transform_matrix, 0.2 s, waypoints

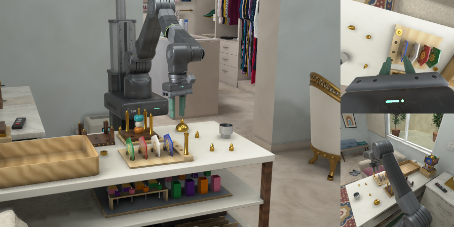R 714 -106 161, -1 0 -100, 21 -98 0, 34. Base. Camera 2105 -822 564, -87 43 -25, 44 90 0
matrix: 0.977 0.213 -0.005 0.714 0.213 -0.977 -0.001 -0.106 -0.005 0.000 -1.000 0.161; gripper: 0.034
base: 0.000 0.000 0.000

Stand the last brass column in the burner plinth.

matrix: 0.985 0.172 0.002 0.780 0.172 -0.985 0.000 -0.103 0.002 0.001 -1.000 0.143
